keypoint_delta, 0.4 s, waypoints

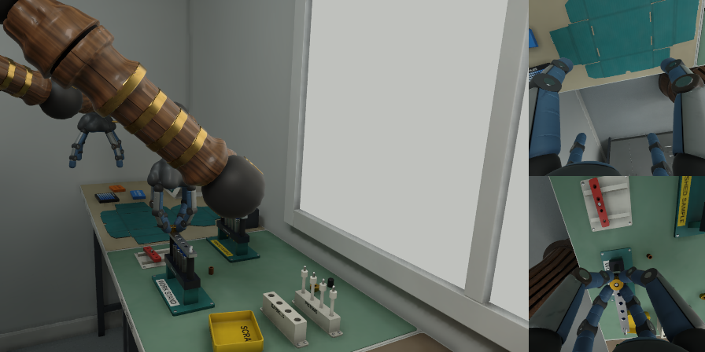R -229 360 1054, 0 100 0, 90 0 -43, 22, tips 0 -21 180, 20 -1 179, 0 21 179, -22 -1 179. L -610 280 1529, 0 100 0, 88 0 -48, 195, tips 0 110 179, 110 0 179, 0 -110 179, -110 0 179. Camera 520, 1 20 98, 100 -4 0

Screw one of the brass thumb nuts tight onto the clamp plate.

R499501500496500506509499494t500495500i504501500m500505500r495500500 L500500500500500500500500500
